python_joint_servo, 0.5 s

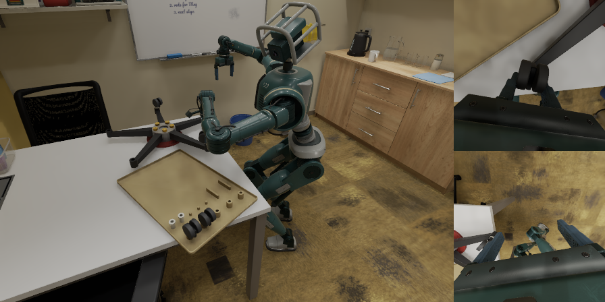R joints 114 79 -89 109 -78 111 -104, 367 -401 233, 1 0 -100, -70 -72 0, 110. L joints 81 43 -78 119 85 -99 85, 389 145 99, 4 2 -100, 16 -99 -1, 43. Torso joints 239. Base. Camera 168 1187 733, 10 -82 -56, -99 -11 -1
right.servo_j([1.982, 1.386, -1.548, 1.898, -1.358, 1.941, -1.818])
right.gripper.move(0.110)
left.servo_j([1.418, 0.743, -1.354, 2.085, 1.480, -1.732, 1.479])
left.gripper.move(0.043)
torso.move(0.239)
base.move(0.000, 0.000, 0.000)

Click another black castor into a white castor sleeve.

right.servo_j([1.980, 1.386, -1.549, 1.896, -1.359, 1.939, -1.820])
left.servo_j([1.478, 0.372, -1.447, 1.986, 1.493, -1.724, 2.149])
left.gripper.move(0.034)
